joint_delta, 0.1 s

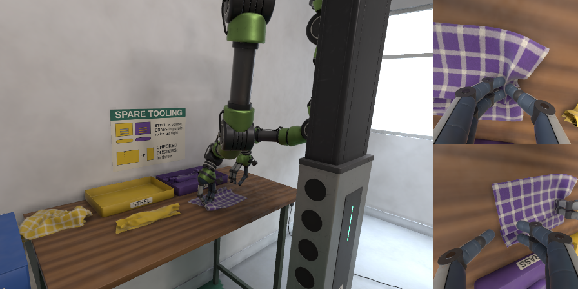R joints -13 -7 92 -16 -89 -76, 401 -120 902, 0 41 -91, 0 91 41, 34, tips 0 -26 145, 12 25 146, -12 25 146. L joints -33 2 73 -31 -100 -51, 390 87 859, 0 0 -100, -8 100 0, 0, tips 0 7 146, 12 -10 147, -12 -7 147. Torso joints 839. Base. Camera -430 777 1344, 73 -66 -21, -66 -75 4

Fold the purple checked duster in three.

R500500500500499500501t500500500i500500500m500501500 L501501495500502501500t500473484i500522489m500519490 B500500500
